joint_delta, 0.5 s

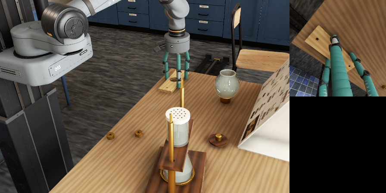R joints 5 -74 65 74 -13 48 -33, 379 409 14, 0 -1 -100, 100 0 0, 81. Torso joints 834. Camera 835 -647 638, -43 74 -52, 88 48 -6

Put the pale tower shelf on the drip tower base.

R562464415575499509463491
